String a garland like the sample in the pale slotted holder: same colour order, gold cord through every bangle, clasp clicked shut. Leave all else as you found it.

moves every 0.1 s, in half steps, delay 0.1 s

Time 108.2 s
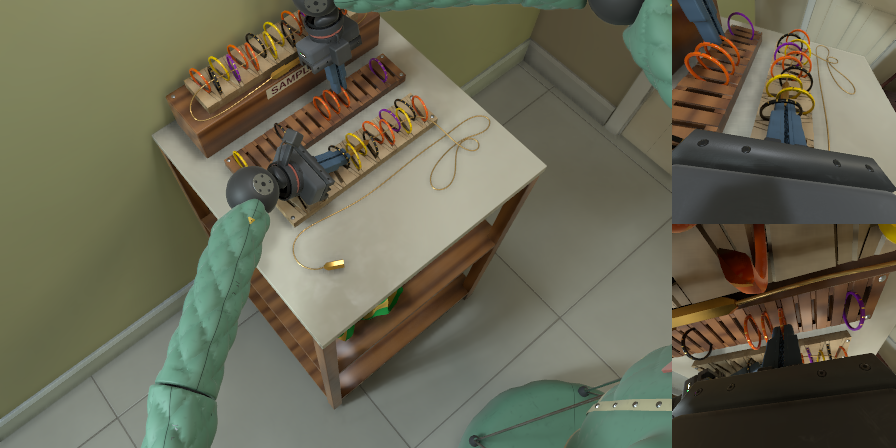C566 R497743431516597480578500562003e616684434 L500748397571542557563500422003e445713240

R504458496 L488496467
R513436485e494474494 L489496472
R522426468501500501500 L496496484500500500510
R515434446508504506500 L501496496500500500507
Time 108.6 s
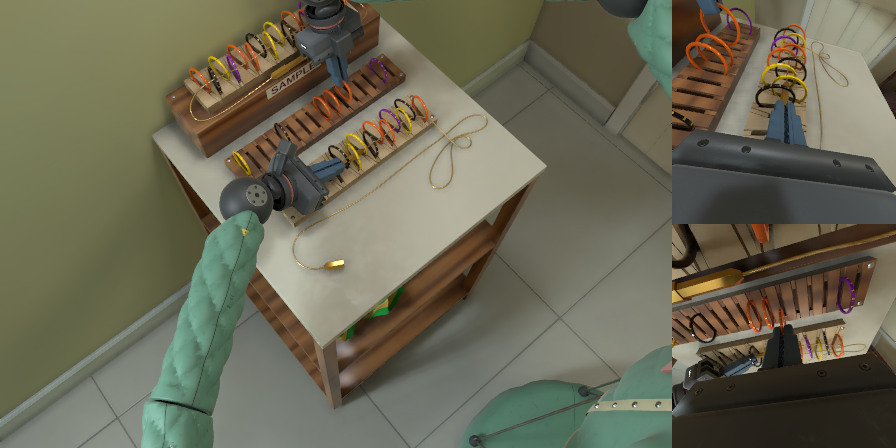C566 R499731428515597481578500562003e618677434 L497748392570542557563500422003e444714235

R503456425517508512500 L503498500
R490476409524510516500
R485492404527510519500e489476491 L499498496
R480496402528512520500e478472485 L479496481
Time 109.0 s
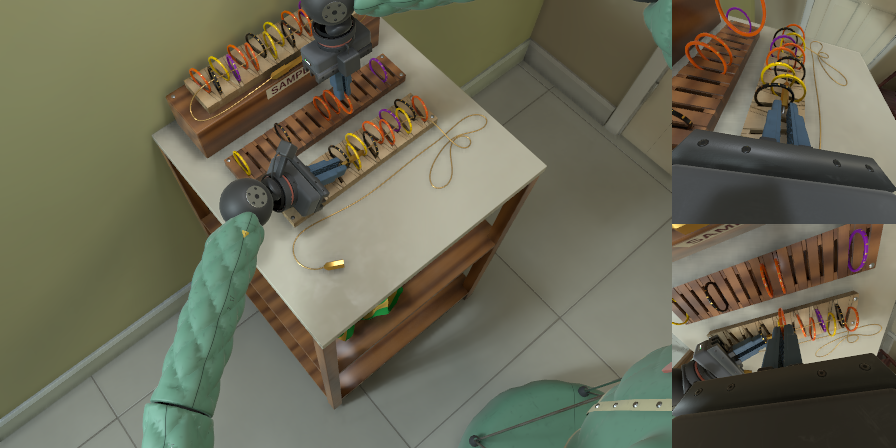C566 R497725410504600496582499557003e621670434 L497748391570542557563500422010e444714234

R483500405527512519500e472474483 L461494468
R487516412524510516500 L467496471
R494536428518508513500 L486496486
R505554453511504509500
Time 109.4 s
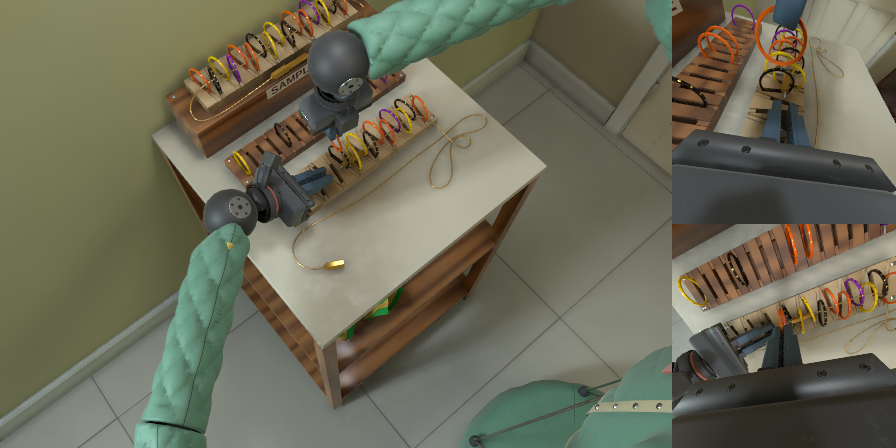C566 R494730391492599514586499550003e616665431 L491747386571542557563500422010e444714229

R512556478
R510540490
R504520496
hold
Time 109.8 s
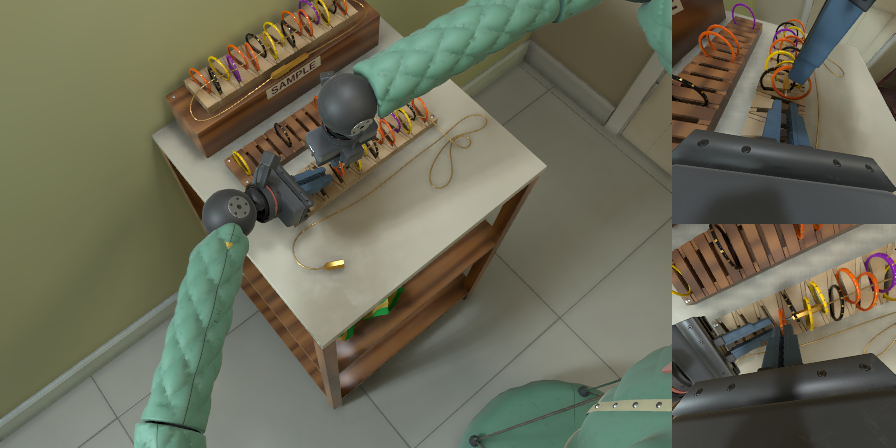C566 R496739389491598516587500550003e615669431 L491748386570542557563500422010e444714229

hold
hold
hold
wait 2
R503506500e489508497
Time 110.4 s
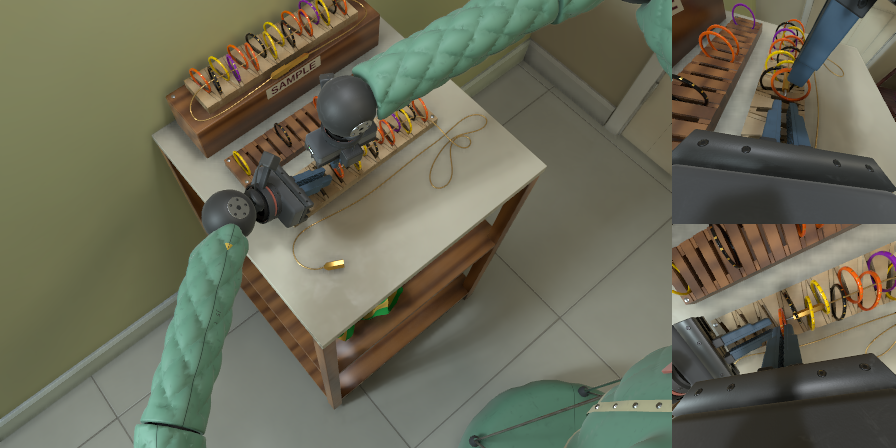C566 R496739388491598516587500550003e615669431 L491747386570542557563500422010e444714229

R503516500
R503516500
R503512500
R503506500
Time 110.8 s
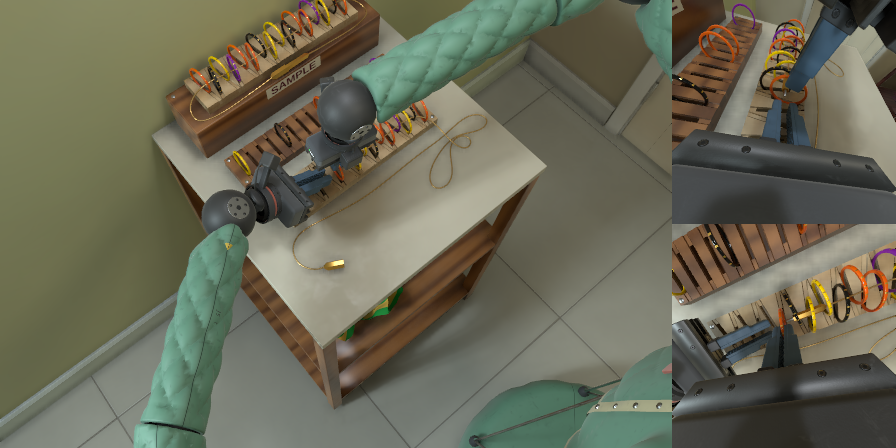C566 R495742388491598516587500550003e615670431 L491747386570542557563500422010e444714229

hold
hold
hold
R503498500500502500510
R503498500500502500508
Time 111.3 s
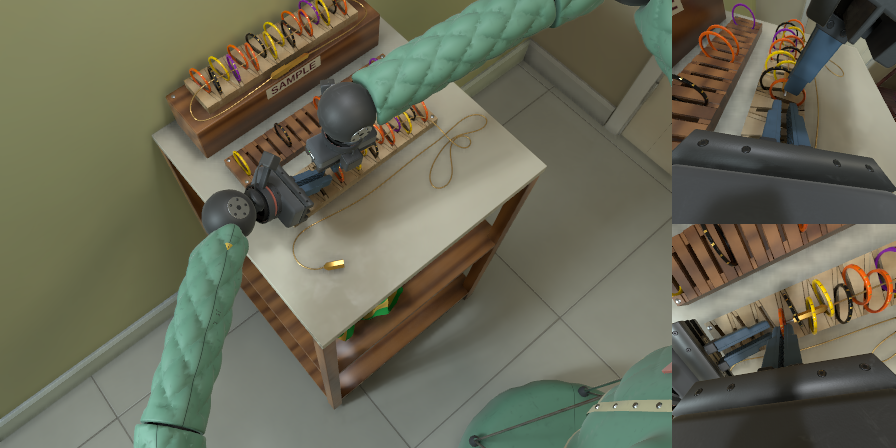C566 R496743389491598516587500550003e615670431 L491747386570542557563500422010e444714229

hold
hold
R501488499
R501472499
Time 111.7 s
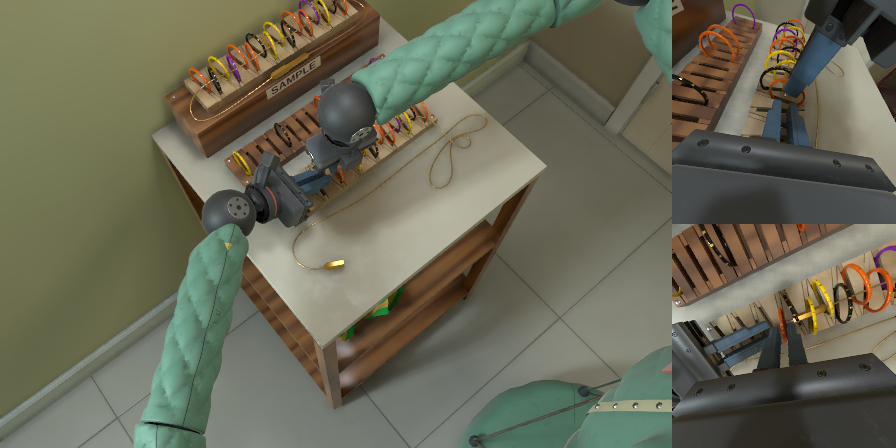C566 R495742389491598516587500549011e615670431 L491747386570542557563500422010e444714229

R503468517494498497500
R501478550486494491500
R496488579479490487500e501530507
R494492597473488484500e494538506 L501498501
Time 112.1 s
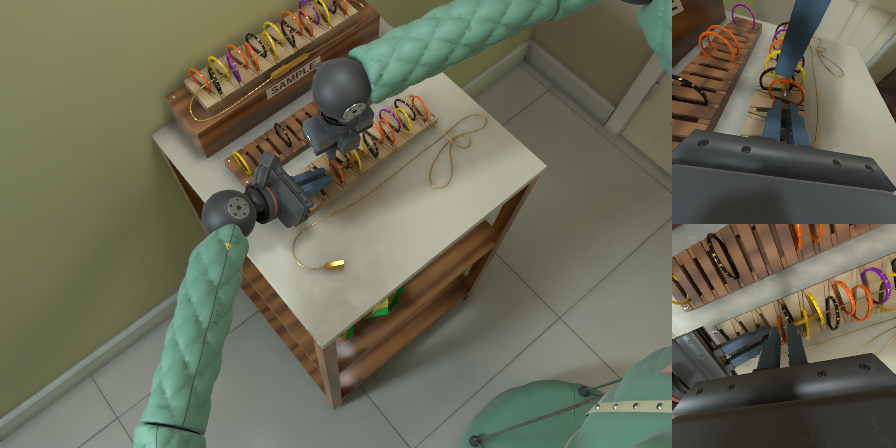C566 R495738398497600507585499553011e617672433 L491747386570542557563500422010e444714229

R496492602472488483500e484540501
R495496605473488481500e473544495
R497500598475490483500e462540489
R497502583478492485500e455534485
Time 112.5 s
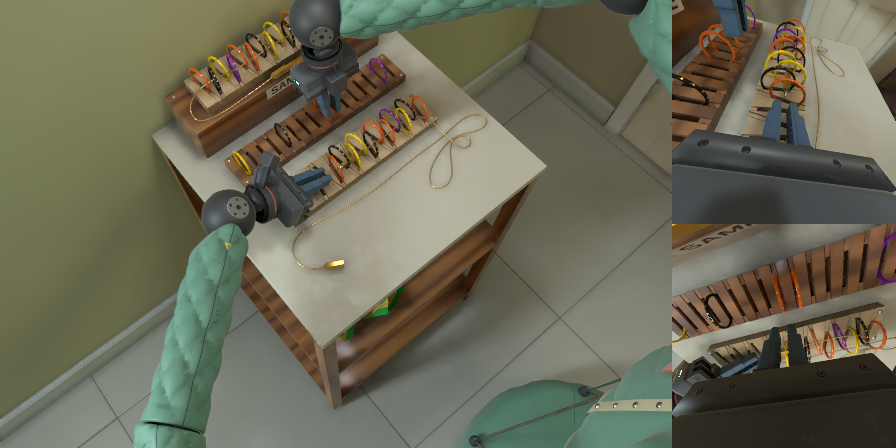C566 R493738417509599489580500559011e616677433 L490748386570542557563500422010e444714229

R499502562485492490500
R501502527
R503500506
R503498497
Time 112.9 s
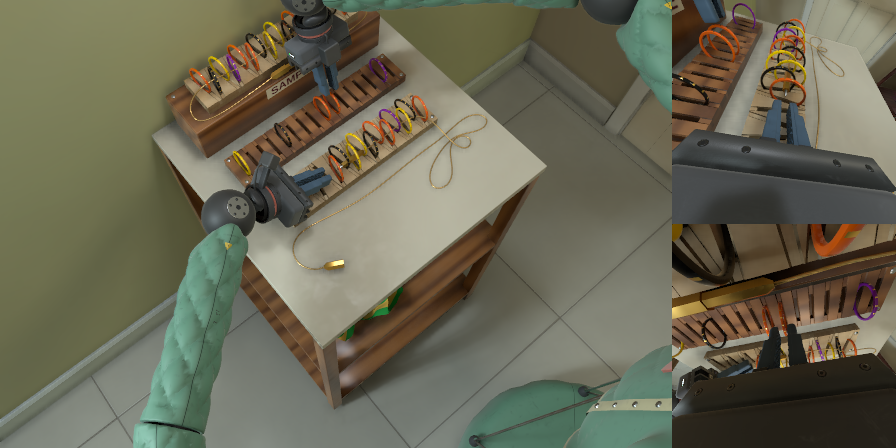C566 R492739428516597480578500563011e611681432 L491748386570542557563500422010e444714229

hold
hold
hold
R503508500 L521498513
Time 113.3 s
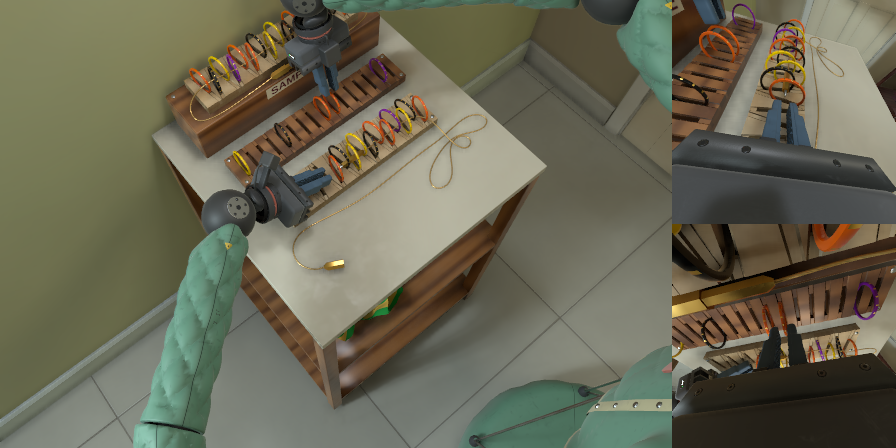C566 R492739428516597480578500563011e611681432 L491747386570542557563500422010e444714229

R503516500499500499500 L538498525e501500541
R503518500 L539500526e502502545
R503514500 L528498517
L515496507
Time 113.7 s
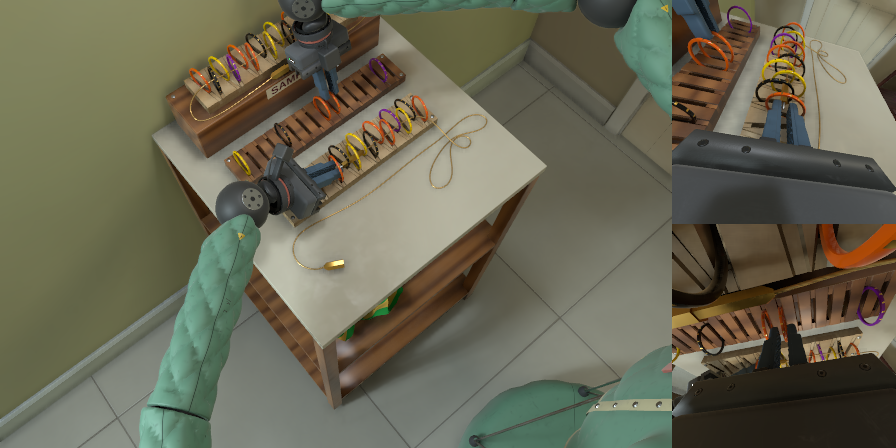C566 R492743428516597480578500563011e611683432 L497748391570542557563500422010e444713234

L507496502
hold
hold
R503498500501500501489 L503498500500500500490
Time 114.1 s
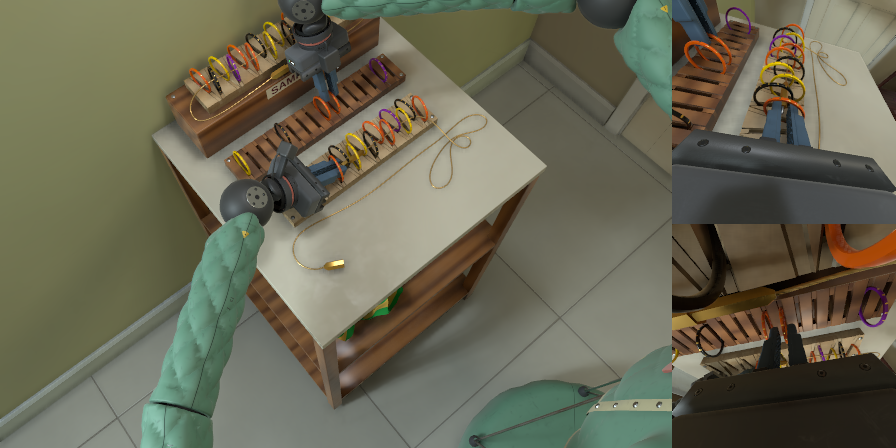C566 R492743428516597480578500563011e611683432 L497748391570542557563500422010e444713235

hold
hold
hold
R503494500 L499496499
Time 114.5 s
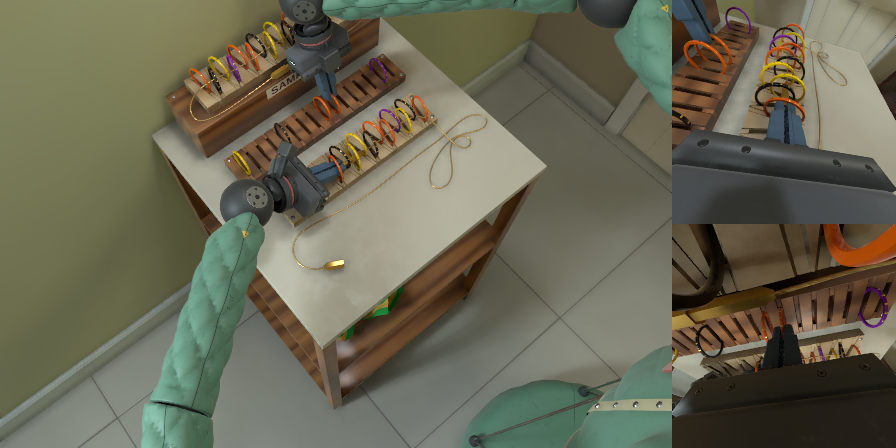C566 R492743428516597480578500563003e611683432 L498748391570542557563500422003e444713235

R503478500 L480496497
R504458496 L465496495
R512438478 L470496495
R518432455e499474496 L489496497500500500510
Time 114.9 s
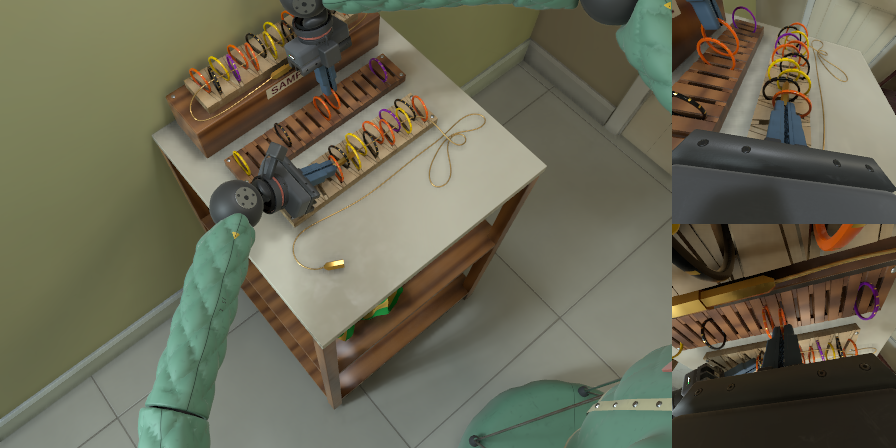C566 R493736426516597480578500563003e612680432 L492748391571542557563500422003e444714233

R510444432501494501500e492476491 L500496500499500501507
R493466415504488504500e475486485
R477486405504486504500e458498480
R469494402506486506500e452502477 L497500497
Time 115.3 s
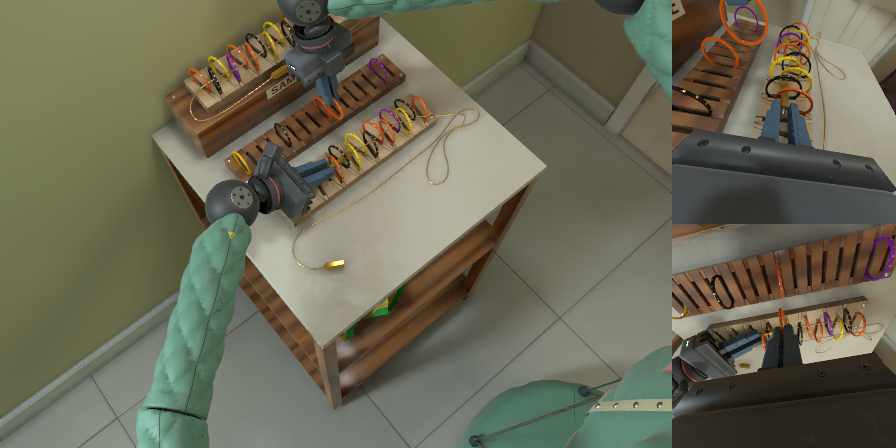C566 R492728409515598484573500568003e610674430 L492748390570543557563500422010e444713233

R473510406506486506500e449508477 L479498481
R483524413504488504500e459516481 L462496467
R494540433501492504500e470530490 L467494471
R503548463e483534497 L486494486
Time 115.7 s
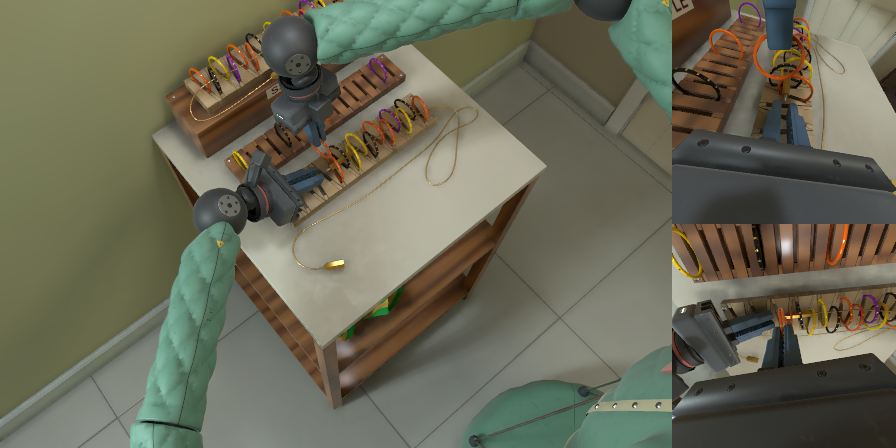C566 R487733391513599489567500574003e604675427 L485748385570543557563500422010e444713228

R507538487 L499496499
R506518497
hold
L503496497
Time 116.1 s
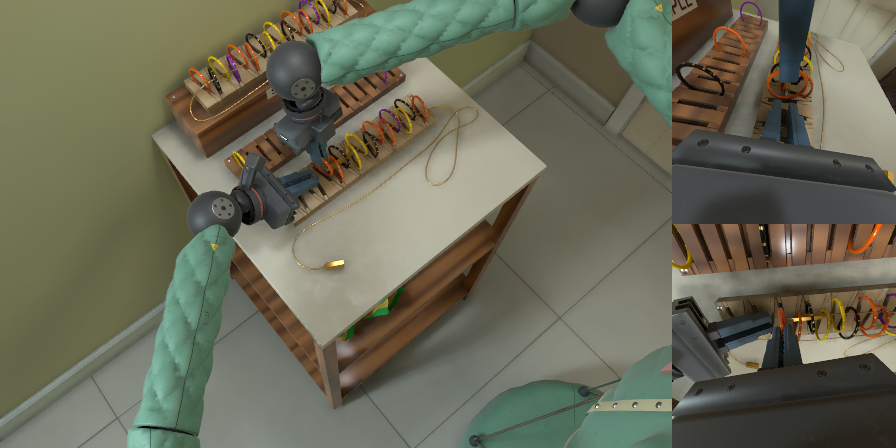C566 R488739389512599488567501574003e604678428 L485748385570543557563500422010e444713228

hold
hold
hold
hold
R504498501
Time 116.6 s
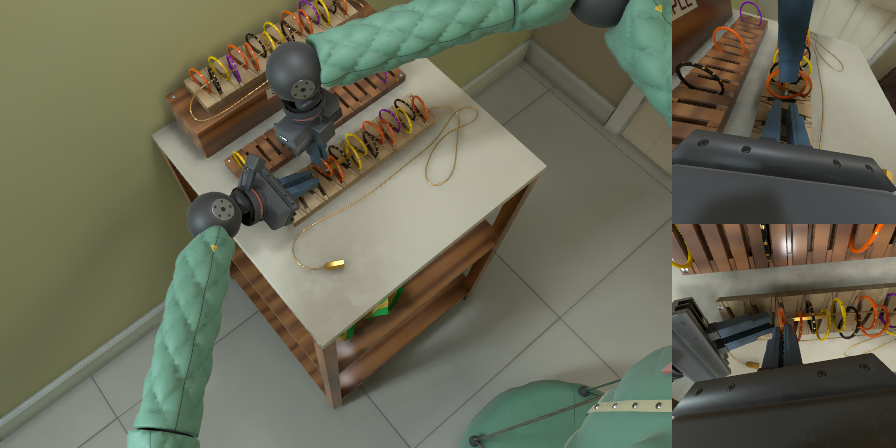C566 R488739389512599488567500574003e604678427 L485748385570543557563500422010e444713227

hold
hold
hold
R501506499
R501514499
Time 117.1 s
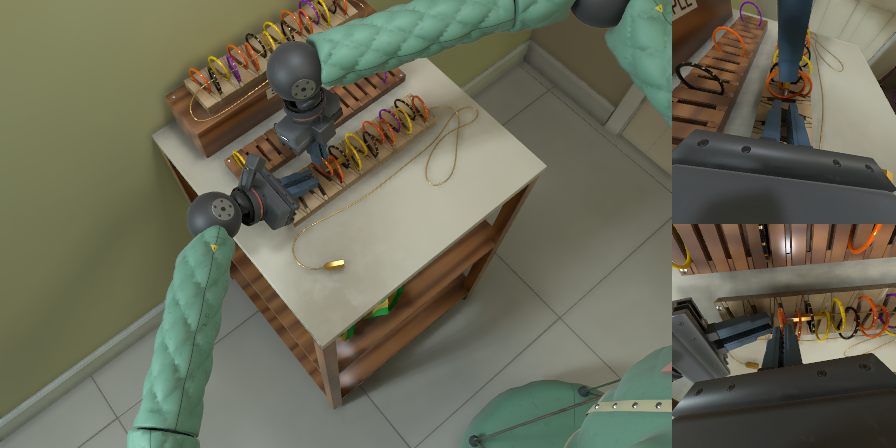C566 R488739389512599488567500574003e604678428 L485747385570543557563500422010e444713227

R501518499
R503512500
hold
R503498500
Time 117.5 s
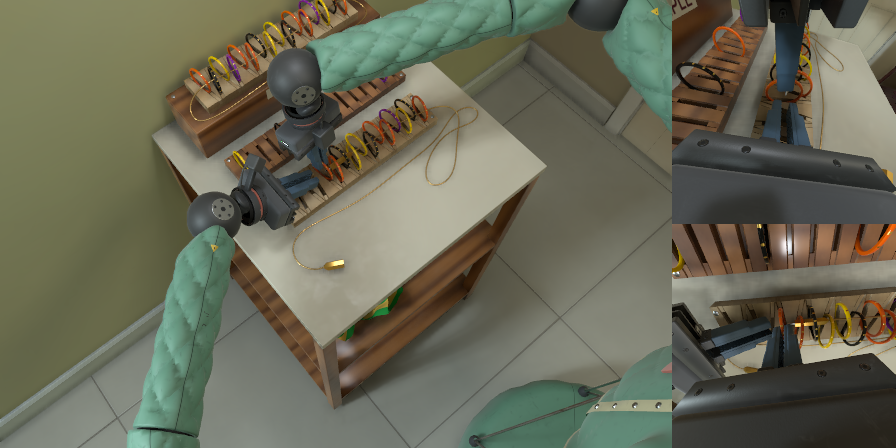C566 R488743389512599488567500574003e604680428 L485748385570543557563500422010e444713227

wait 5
R503496497
hold
hold
hold
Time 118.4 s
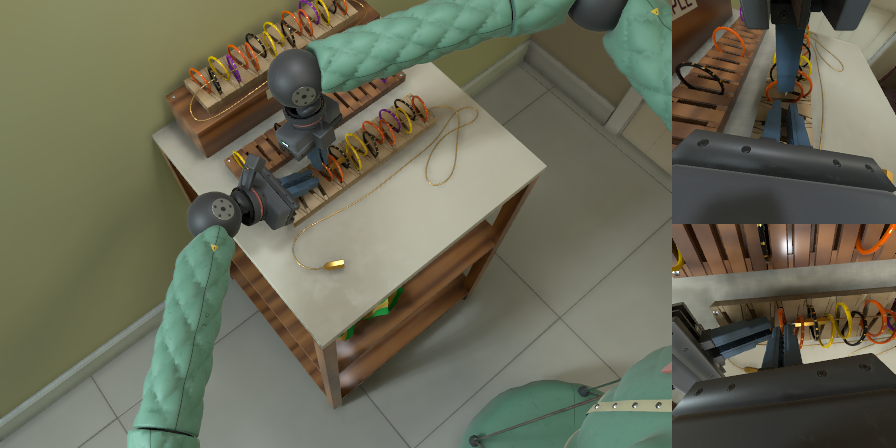C566 R488743389512599488567500574003e604680428 L485748385570543557563500422010e444713227

R503496500500500500510
R503496500500500500508
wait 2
R503490500
R503474500
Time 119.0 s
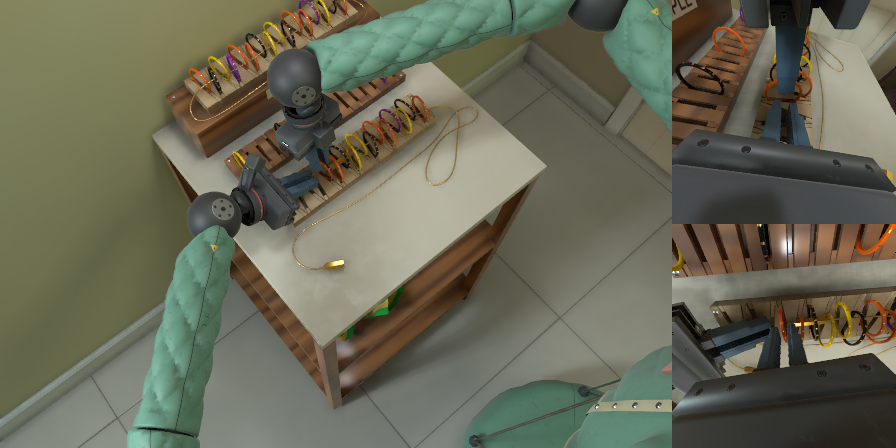C566 R488743389513599488567500574011e604680428 L485748385570543557563500422010e444713227

R510468516
R525478546499504499500e513498507
R540490573497506497500e529502516
R548492590497508497500
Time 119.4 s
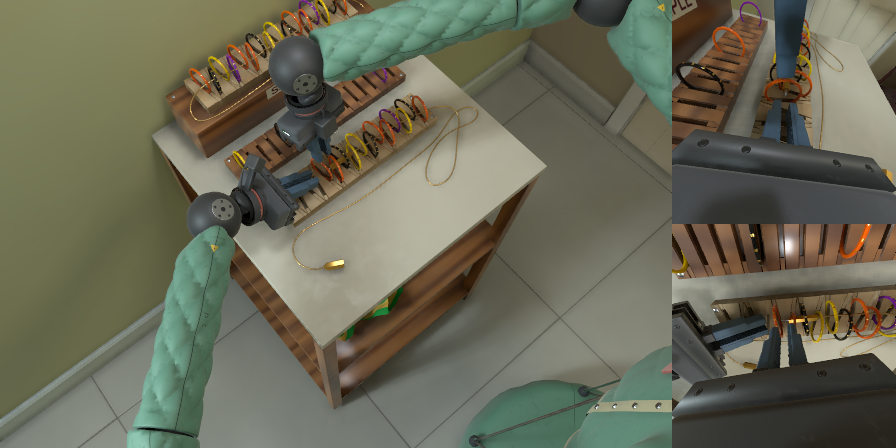C566 R491738396513598487569500573011e610677430 L485747385570543557563500422010e444713228

R551492593497508497500
R551492596497508497500
R551494598497508497500e539514518
R549496594497506497500e532510513
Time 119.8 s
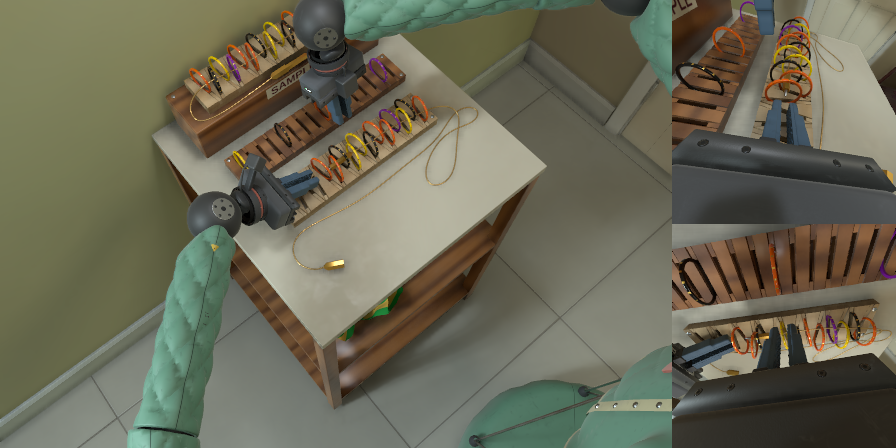C566 R501737416514598484573501569011e621679436 L485748385570543557563500422010e444713227

R552498597497506497500e532514513
R552500597497508497500e528516512
R548502593497508497500e522516509
R543502581497506497500e514516506
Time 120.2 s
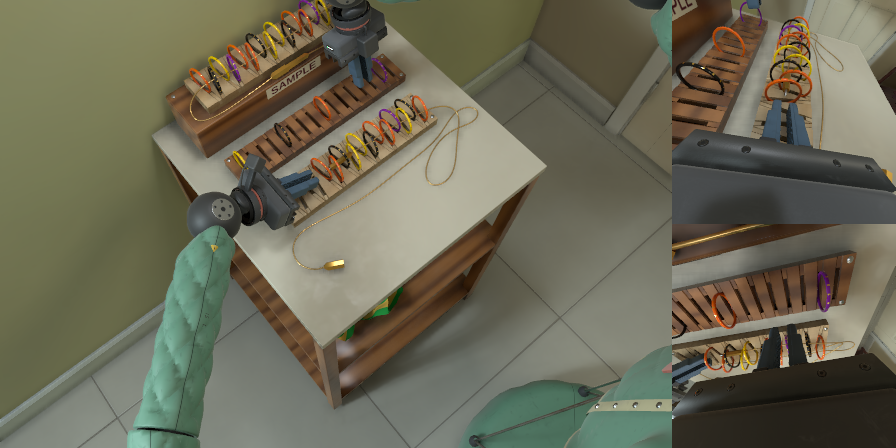C566 R511737437515597481576501565011e631680439 L485747385570543557563500422010e444713227

R529502553500504497500e501514501
R517502526e493510498
R506502506
hold
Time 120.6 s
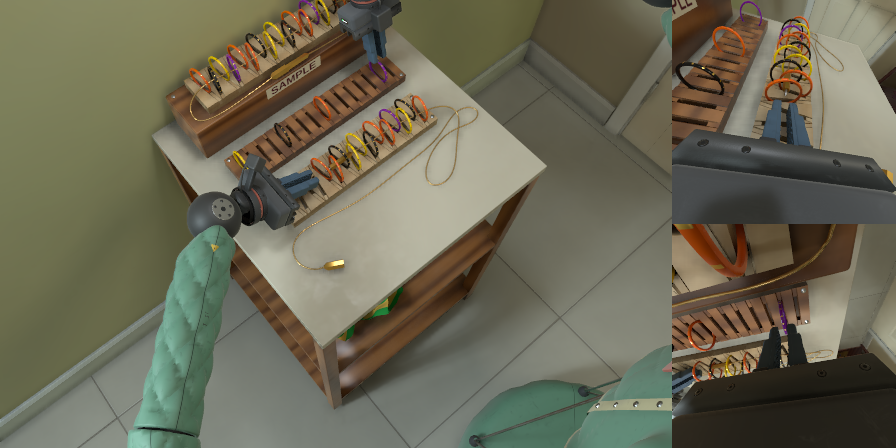C566 R516739446516597480578500563011e633681440 L485748385570543557563500422010e444714227

R501498499
hold
hold
R501506499 L521498513
R501516499 L538498525
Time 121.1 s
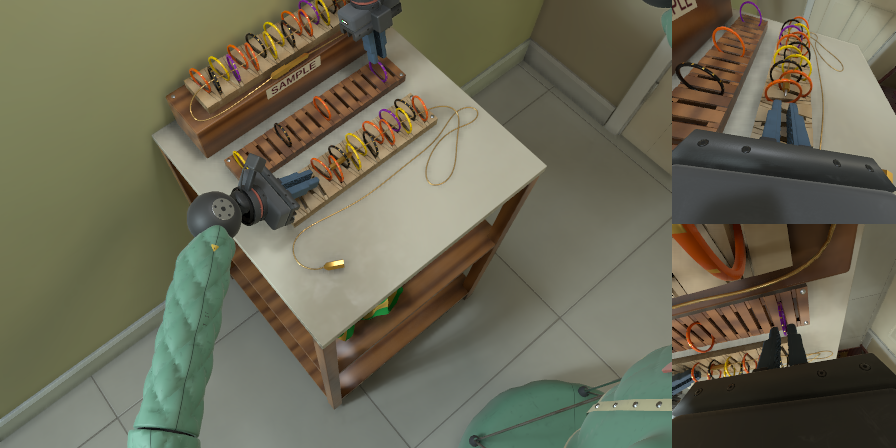C566 R516739446516597480578500563011e633681440 L485748385570543557563500422010e444714228

R503518500 L538500527
R503514500 L527498519e502506534
L515498507e501502521
L507496502
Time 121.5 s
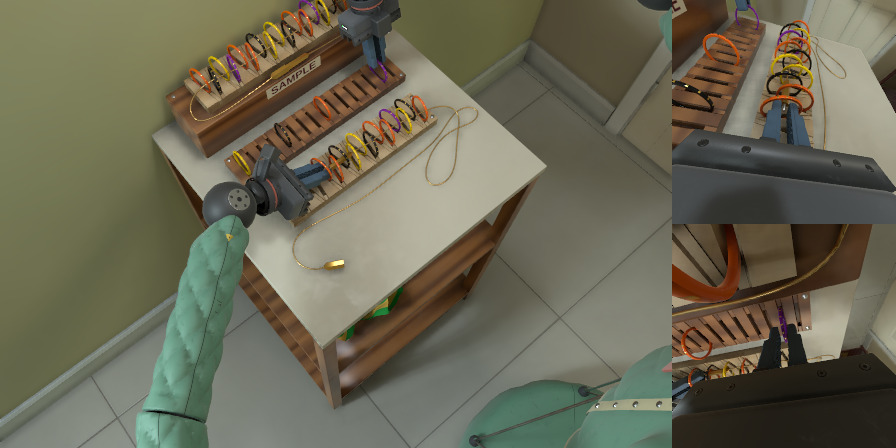C566 R516743447517597480578500563011e633682440 L491748390570543557563500422010e444713233

hold
hold
hold
R503498500499500501489 L503496500500500500490
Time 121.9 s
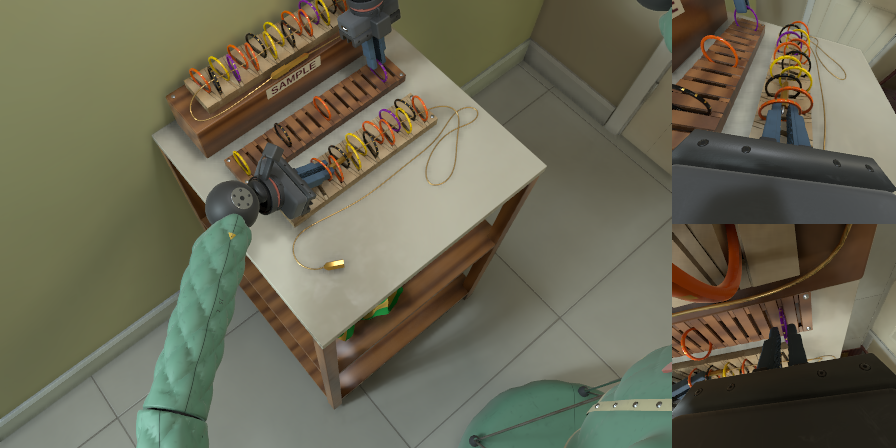C566 R516743446516597480578500563011e633683440 L492748390570543557563500422010e444713233

hold
hold
hold
R504494499 L500498497
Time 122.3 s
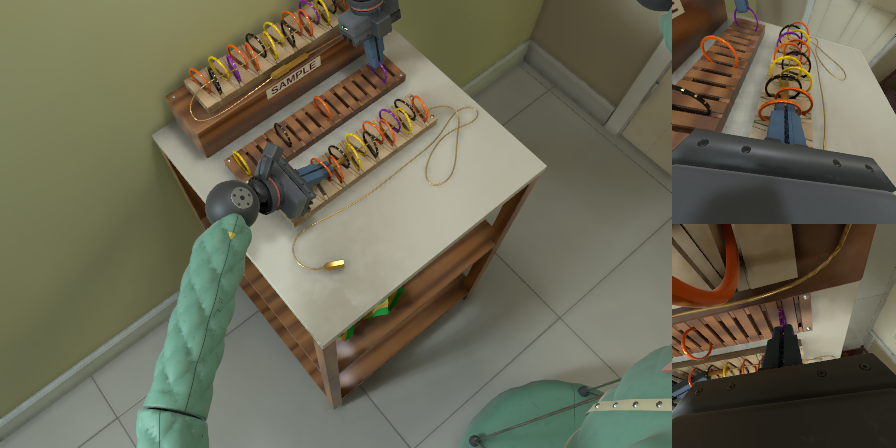C566 R516743446516597480578500563003e633683440 L492748390570543557563500422003e444713233

R504478499 L493496482
R504458499 L486496466
R510434487 L489496472
R516420473e501470496 L497498486500500500510
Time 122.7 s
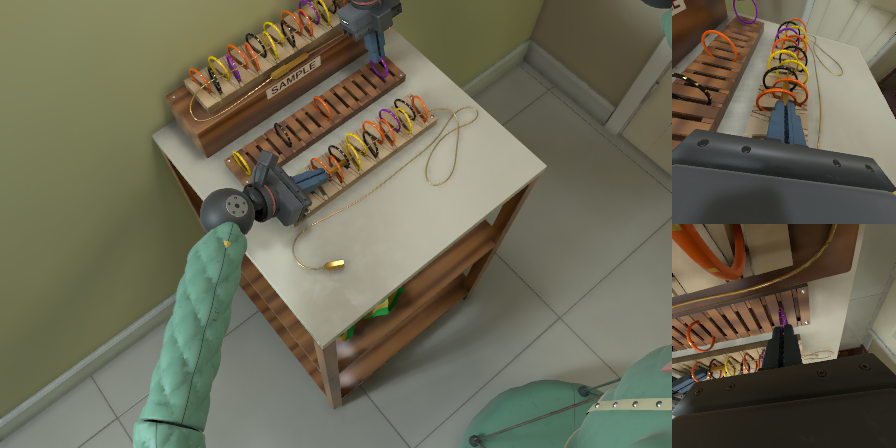C566 R516735445516597480578500563003e634680440 L489748385570543557563500422003e444713228

R508424453506502503500e497464494 L501498496500500500507
R491440436508504506500e487472493
R470466423511506509500e470482490
R455486416513506510500e459488487 L499498499
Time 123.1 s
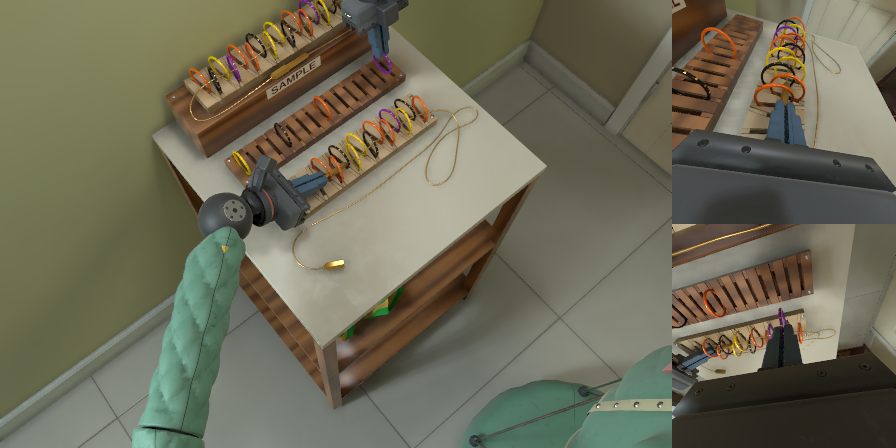C566 R516723435513598484579500561003e636673439 L489748385570543557563500422003e444713227

R449498410515506510500e452494485 L479496481
R448498411517506512500e448494484 L462496467
R451496412517508512500e445490481 L467494471
R451496412514508512500e442488478 L485494484
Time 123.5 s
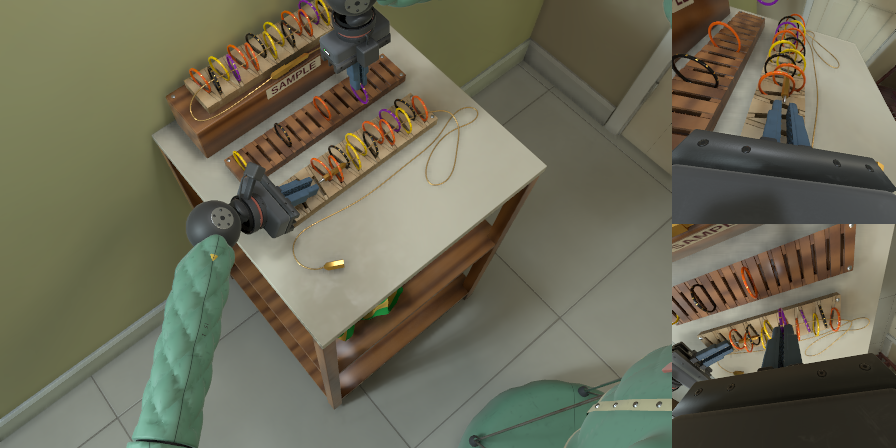C566 R503723414504600497582499557003e627668435 L483748380570542557563500422009e444713222

R451496412514506512500
R450498414517506512500
R450498414517506512500
R453502414514506512500e430488465
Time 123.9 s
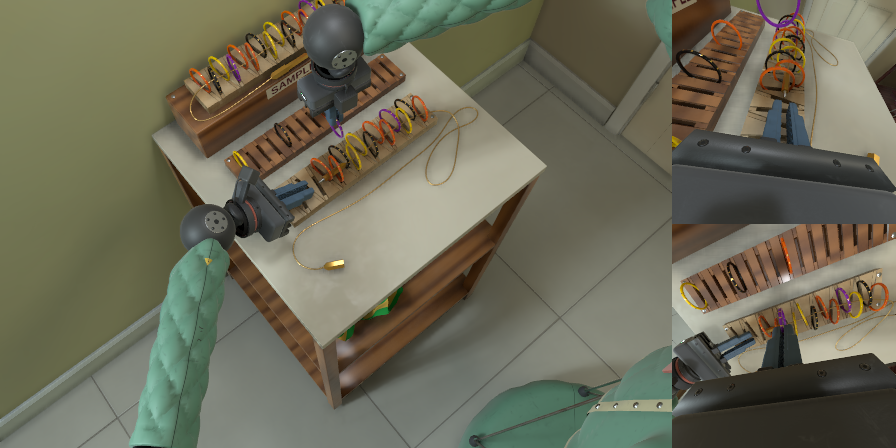C566 R492723396496600508585499553003e615664430 L482748380570543557563500422009e444713222

R464526426511506509500
R480552439510504507500 L503496500
R496566465
R506562483
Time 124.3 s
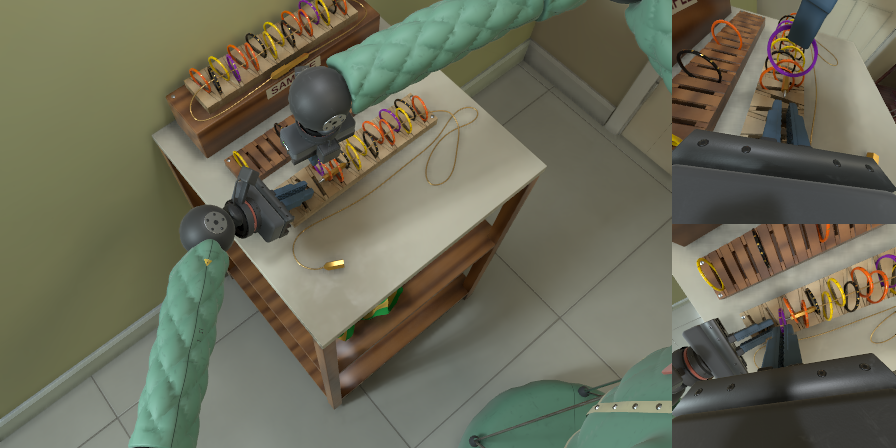C566 R487733382491598516587500550003e607665426 L482747379570542557563500422009e444713222

R507540496e490526501
R506518497
hold
hold
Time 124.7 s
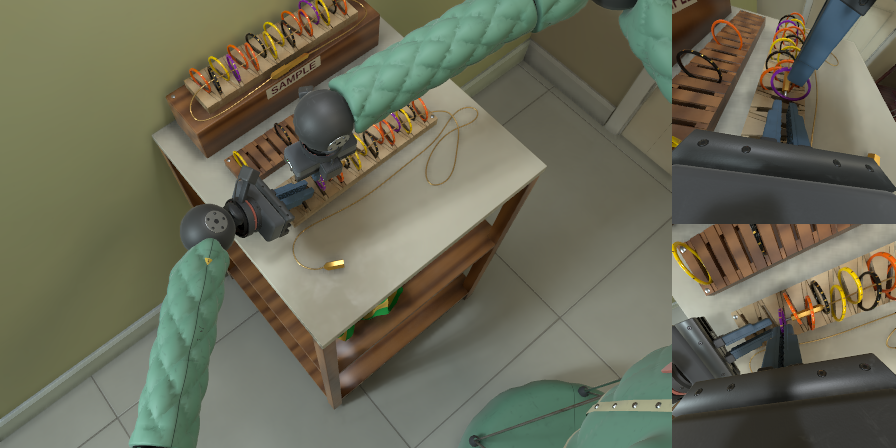C566 R487739382491598515587500550003e606667426 L482747379570543557563500422009e444713222

R503498500
hold
hold
hold
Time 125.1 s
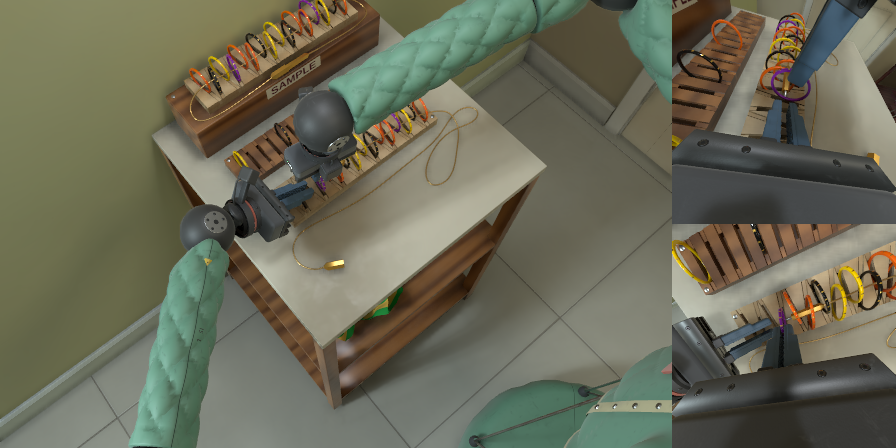C566 R487739382491598515587500550003e606667426 L482748380570543557563500422009e444713222

hold
R503506500
R503516500
R503518500
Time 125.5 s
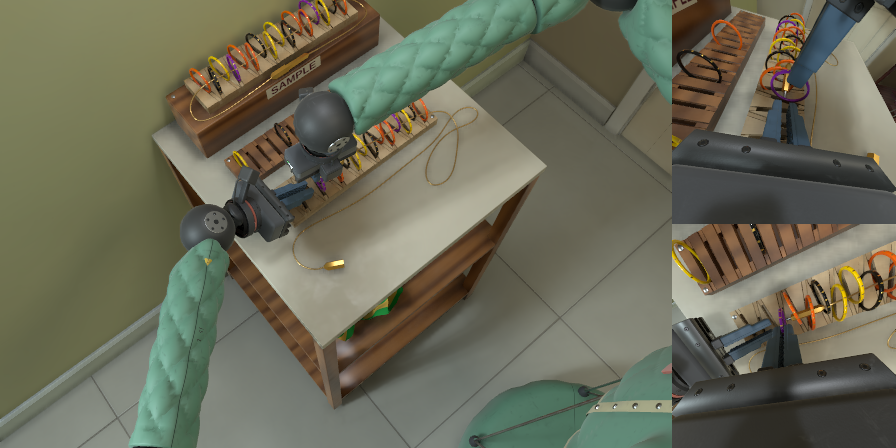C566 R487741382491598515587500550003e606668426 L482747379570543557563500422009e444713222

R503512500
hold
R503500500
hold
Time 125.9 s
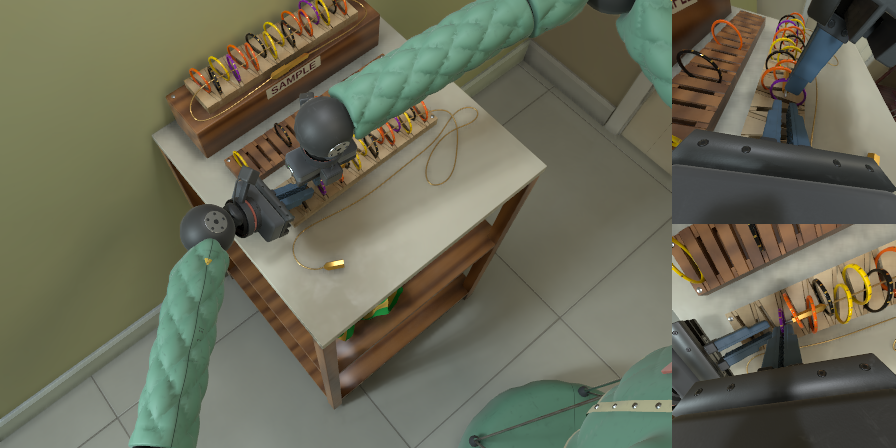C566 R487743382491598515587500550003e606669427 L482748380570543557563500422009e444713222

hold
R503498500500500500510
R503498500500500500508
hold
hold
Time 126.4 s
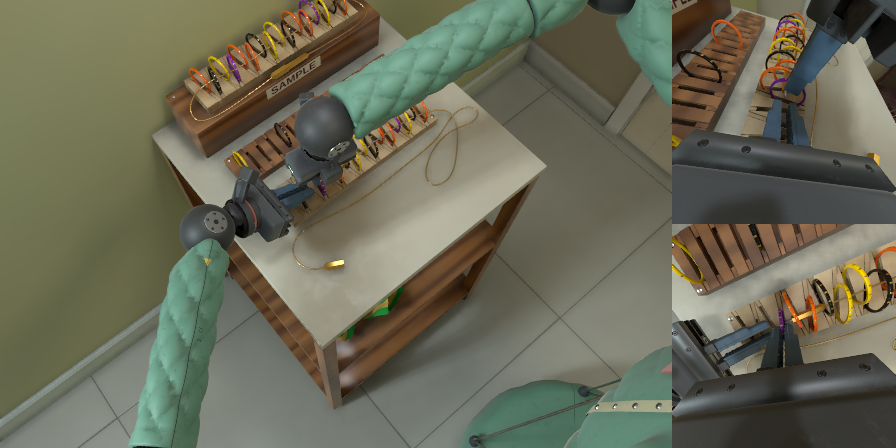C566 R487743382491598515587500550013e606670427 L482748379570543557563500422009e444713222

R501494499
R501480499
R499468501
R483474514490496496500
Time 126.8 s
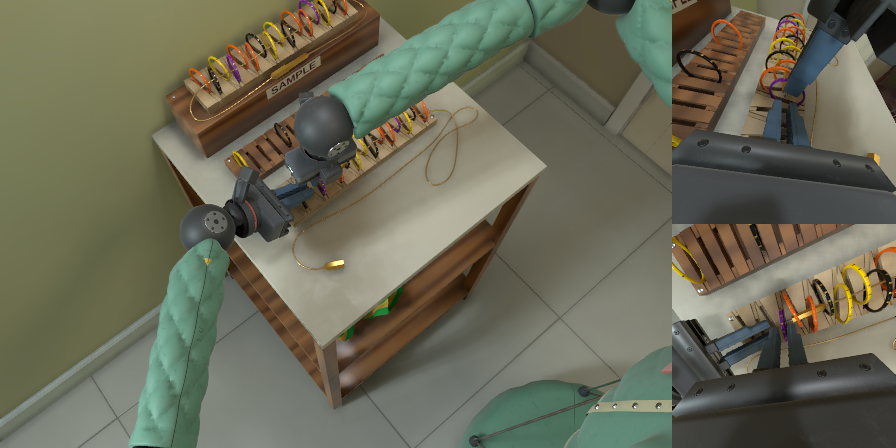C566 R487742382491598515587500550011e606669427 L482748380570543557563500422009e444713222

R463484531482492490500
R446492544476490484500e447542479
R437492547472488480500e428542466
R434488544471488481500e420544458
